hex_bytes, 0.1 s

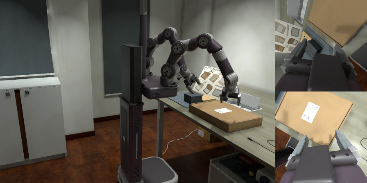R 615 470 1412, 28 81 51, 88 0 -48, 94. L 471 463 1742, 60 76 25, -57 62 -53, 94. Base. Camera 662, 0 27 96, 100 -1 0

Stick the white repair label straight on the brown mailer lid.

7EA81E7CC7FC811819000800800800800800800000800800800
